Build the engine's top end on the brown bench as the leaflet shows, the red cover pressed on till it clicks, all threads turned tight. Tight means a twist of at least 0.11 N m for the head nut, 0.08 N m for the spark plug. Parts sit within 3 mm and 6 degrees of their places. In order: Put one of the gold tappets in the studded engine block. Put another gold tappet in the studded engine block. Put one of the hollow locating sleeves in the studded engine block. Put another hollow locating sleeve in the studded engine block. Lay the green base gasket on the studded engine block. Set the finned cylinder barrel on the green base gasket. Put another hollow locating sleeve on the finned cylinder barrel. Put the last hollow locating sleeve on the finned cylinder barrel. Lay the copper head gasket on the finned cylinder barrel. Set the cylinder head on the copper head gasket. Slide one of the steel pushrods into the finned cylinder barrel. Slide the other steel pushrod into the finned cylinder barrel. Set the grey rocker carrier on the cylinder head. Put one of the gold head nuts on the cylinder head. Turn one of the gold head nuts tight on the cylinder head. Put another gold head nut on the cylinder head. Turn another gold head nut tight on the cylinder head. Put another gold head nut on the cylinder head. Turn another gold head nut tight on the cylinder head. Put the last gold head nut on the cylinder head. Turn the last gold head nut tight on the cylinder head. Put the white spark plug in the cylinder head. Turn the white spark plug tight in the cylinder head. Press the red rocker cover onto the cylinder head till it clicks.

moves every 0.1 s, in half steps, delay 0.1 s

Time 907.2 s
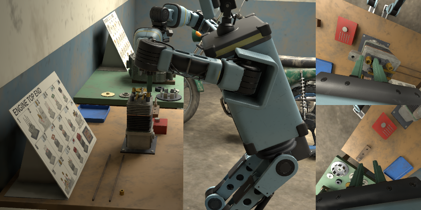C520 R504621755500600500435500424025e560579807 L496639683500600500526500403025e496582606

Re500502500 L500500500500386500500e506478498
L500500500500386500500
L500500500500386500500
L500500500500386500500
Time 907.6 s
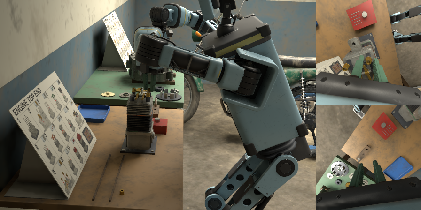C520 R504621755500600500435500424025e560580807 L496639683501600500591500458025e497578606

L500500500500386500500e507478502
L500500500500386500500
L500498500500388500500
L500500500500386500500e510472503
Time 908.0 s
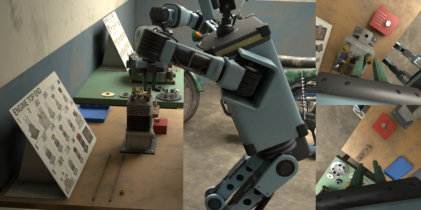C520 R504621755500600500435500424025e560580807 L496639683501600500591499542025e499574607

L500500500500386500500
L500500500500386500500
L500500500500386500500
L500500500500386500500e515468505
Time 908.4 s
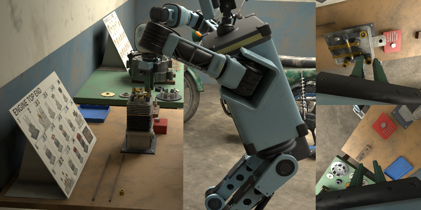C520 R504621755500600500435500424025e560580807 L496639683501600501526499597025e501568608

L500500500500388500500
L500498500500388500500
L500498500500386500500
L500500500500386500500
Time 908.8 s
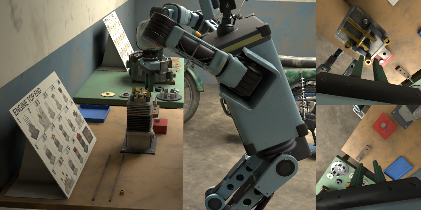C520 R504621755500600500435500424025e560580807 L496639683501600501443500582025e504561609

L500500500500412500500e518472513
L500500500500458500500
hold
hold
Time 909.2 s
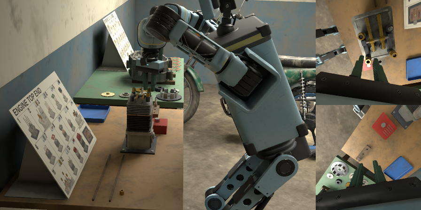C520 R504621755500600500435500424025e560580807 L496639683500600501415500553025e507557611

L500500500499502498475
hold
L500500500500500500500
hold
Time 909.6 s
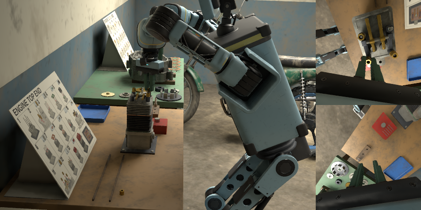C520 R504621755500600500435500424025e560580807 L496639683501600500415501553013e507557611

L501500502500508500500
L501500502500548500500
L500500500501592502500
L500500500501612502500
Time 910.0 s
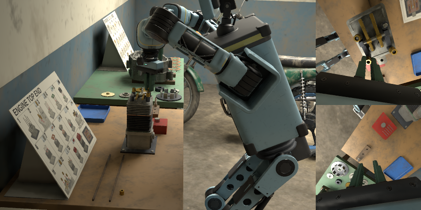C520 R504621755500600500435500424025e560580807 L496639683501600500440500580013e505560610

L500500500500614500500
L500500500500614500500e486526492
L500500500500614500500
L500500500500612500500
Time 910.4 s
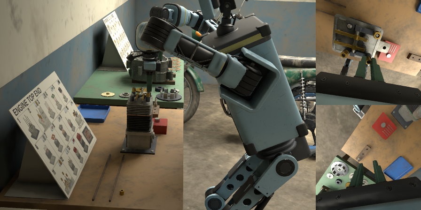C520 R504621755500600500435500424025e560580807 L496639683500600500523499597013e501567608

L500500500500612500500
L500500500500614500500
L500500500500614500500e492522495
L500500500500614500500
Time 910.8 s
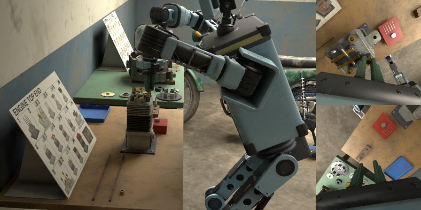C520 R504621755500600500435500424025e560580807 L496639683500600501589499546013e499573607

L500500500500614500500
L499500498500614500500
L499500498500614500500e494520496
L499500498500614500500
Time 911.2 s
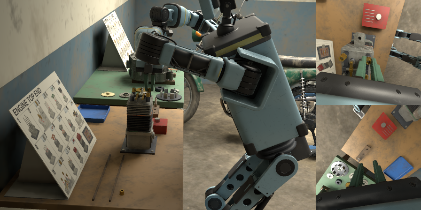C520 R504621755500600500435500424025e560580807 L496639683500600501592500461013e497578606

L499500498500614500500
L499500498500614500500e496514500
L497500499500614500500
L498500501500614500500
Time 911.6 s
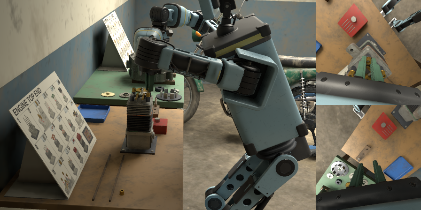C520 R504621755500600500435500424025e560580807 L496639683501600501529501404013e496582606

L498500501500614500500
L498500501500614500500e498510501
L498500501500614500500
L498500501500614500500
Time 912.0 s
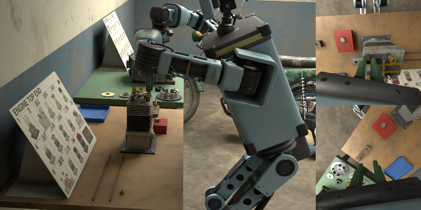C520 R504621755500600500435500424025e560579807 L496639683501600501446501416013e495586606

L498500501500606500500
L498500501500566500500
hold
hold
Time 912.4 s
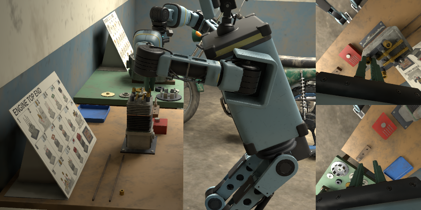C520 R504621755500600500435500424025e560579807 L496639683501600500411501453013e495588606

hold
L498500501500500500512
hold
hold
hold
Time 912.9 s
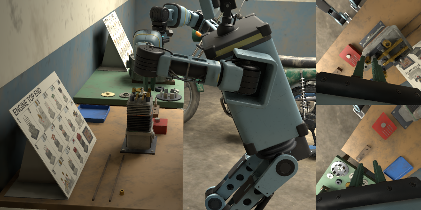C520 R504621755500600500435500424025e560579807 L496639683501600500411501454025e495588606

L503500501500472500500
L503500501500426500500e502488499
L500500500500398500500
L500500500500388500500
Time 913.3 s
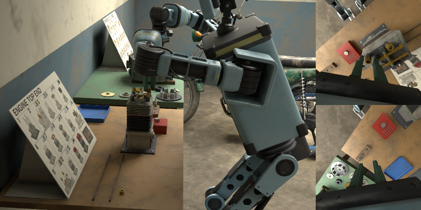C520 R504621755500600500435500424025e560579807 L496639683501600501434501425025e495586606

L500500500500386500500e503482497
L500500500500386500500
L500500500500386500500
L500500500500386500500
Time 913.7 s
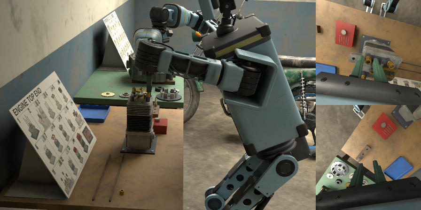C520 R504621755500600500435500424025e560580807 L496639683501600501515500401025e496583606

L500500500500386500500e505480502
L500500500500386500500
L500500500500386500500
L502500499500386500500
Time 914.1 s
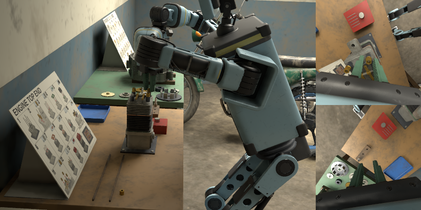C520 R504621755500600500435500424025e560580807 L496639683501600501585500448025e497579606

L500500500500386500500e508474504
L500500500500386500500
L500500500500386500500
L500500500500388500500
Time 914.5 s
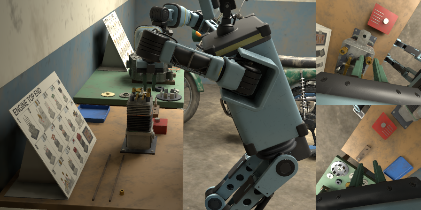C520 R504621755500600500435500424025e560580807 L496639683501600501595499532025e498574606

L500500500500388500500e510472505
L500500500500386500500
L500498500500386500500
L500500500500386500500
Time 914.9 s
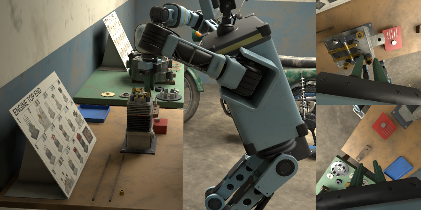C520 R504621755500600500435500424025e560579807 L496639683501600501537499593025e501568607

L500500500500386500500
L502500499500386500500e517466511
L500498500500386500500
L500498500500386500500
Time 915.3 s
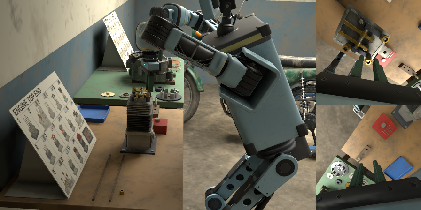C520 R504621755500600500435500424025e560579807 L496639683500600501452500588025e504561609

L500500500500412500500
L500500500500460500500
hold
hold
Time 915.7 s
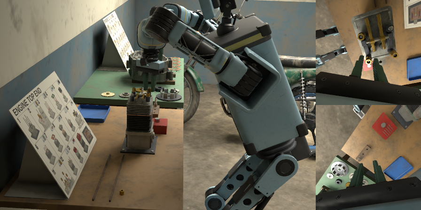C520 R504621755500600500435500424025e560579807 L497639683500600501415500553025e506558611

L500500500500500500475
hold
hold
L500500500
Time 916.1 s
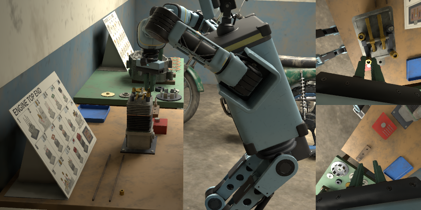C520 R504621755500600500435500424025e560579807 L496639683500600501415500553013e506558611

L500500500500508500500
L500500500500548500500
L500500500500592500500
L500500500500612500500e484530491
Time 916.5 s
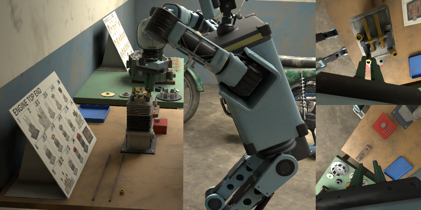C520 R504621755500600500435500424025e560579807 L496639683500600501432500573013e504561609

L500500500500614500500
L500500500500614500500
L500500500500616500500
L500500500500616500500e488528496
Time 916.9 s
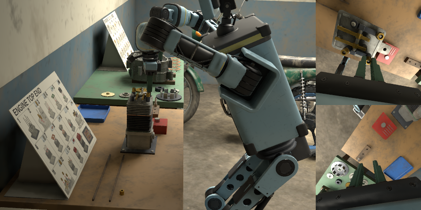C520 R504621755500600500435500424025e560580807 L496639683500600501512499599013e501568607

L500500500500614500500
L500500500500614500500
L500500500500614500500e492522496
L500500500500614500500
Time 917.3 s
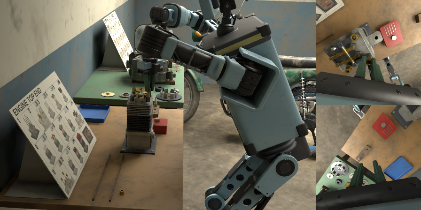C520 R504621755500600500435500424025e560580807 L496639683501600501584499554013e498574606

L500500500500614500500
L500500500500616500500e494520500
L500500500500616500500
L500500500500614500500
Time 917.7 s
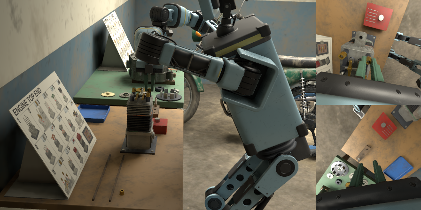C520 R504621755500600500435500424025e560580807 L496639683500600501595500469013e497579606

L500500500500614500500e495518498
L500500500500616500500
L500500500500616500500
L500500500500614500500e497512499
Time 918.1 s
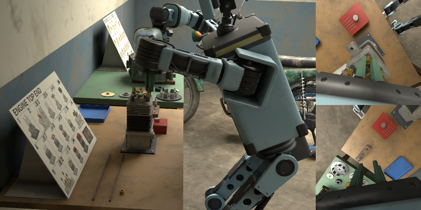C520 R504621755500600500435500424025e560580807 L496639683500600501537500407013e496583606

L500500500500614500500
L500500500500616500500
L500500500500616500500
L500500500500614500500
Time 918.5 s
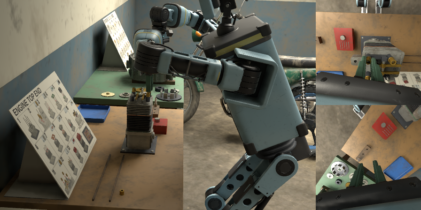C520 R504621755500600500435500424025e560579807 L496639683500600501452501413013e495587606

L500500500500606500500e498510501
L500500500500566500500
L500500500500524500500
hold
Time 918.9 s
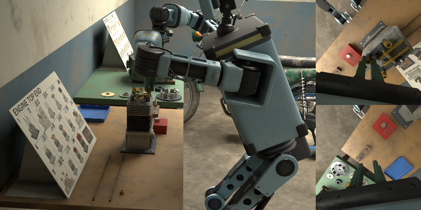C520 R504621755500600500435500424025e560580807 L496639683500600501410501456013e495588606

hold
L500500500500502500512
hold
hold
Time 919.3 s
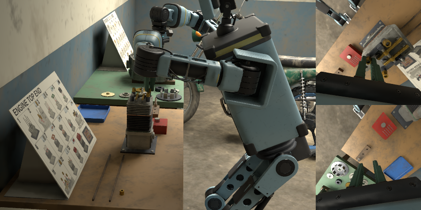C520 R504621755500600500435500424025e560580807 L496639683500600501410501457023e495588606

hold
hold
hold
L497470493500492500500
L495444481500478500503
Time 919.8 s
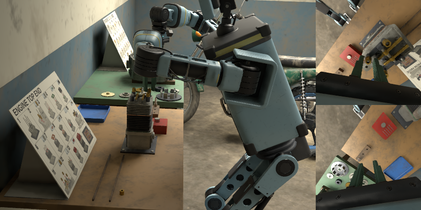C520 R504621755500600500435500424025e560580807 L496637683500600501411501455025e495587605

L490458450500450500500
L486490422499424498500e507484423
L481504409500410500500
L483508408500406500500
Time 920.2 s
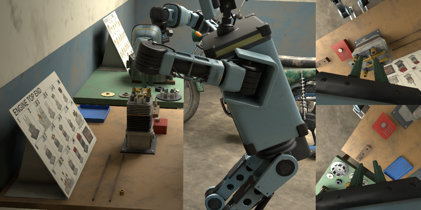C520 R504621755500600500435500424025e560579807 L493632668500600501445501417028e497583591

L483516410499404498500
L484520412499404498500
L483528415500406500500e527504419
L484534416500406500500
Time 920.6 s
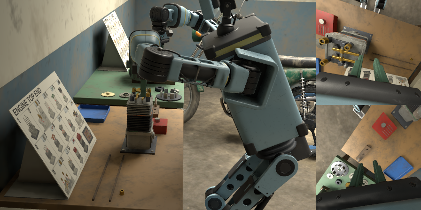C520 R504621755500600500435500424025e560580807 L490637648500600501515501401028e502584572

L484538418498406501500
L484542418497404499500
L485548420500404500500e536522437
L484550423500406500500e538522441
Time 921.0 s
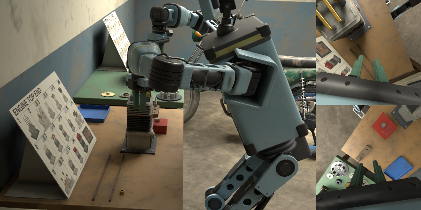C520 R504621755500600500435500424025e560580807 L487646630500600501577500436028e510589556

R500500500 L487552424500406500500e538522447
L487552424500406500500e541524449
L486552422500406500500e542522452
L484552423498406501500
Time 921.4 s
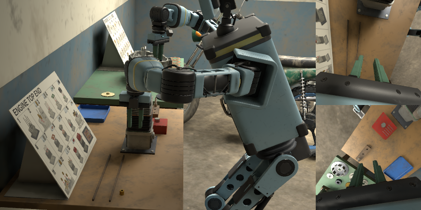C520 R504621755500600500435500424025e560580807 L484658613500600501600500504028e519594545

L484552423498406501500
L486552422500406500500
L487554424500406500500
L487552424500406500500
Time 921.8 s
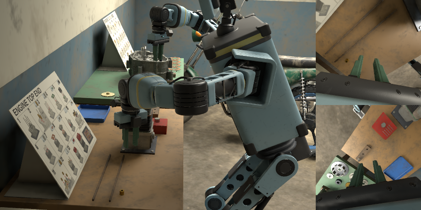C520 R504621755500600500435500424025e560580807 L481670596500600501572499569028e528600537

L484552423500406500500e532514477
L484552423500406500500e529508481
L485550425498406501500
L488550428498410501500
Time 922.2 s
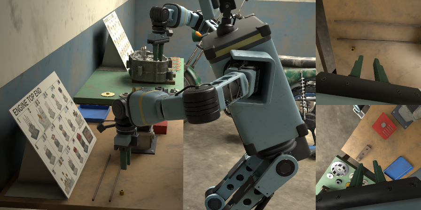C520 R504621755500600500435500424025e560580807 L477681579500600501508499600028e535603533

L491540441500428500500
L493528458500450500500
L494514479500474500500
hold
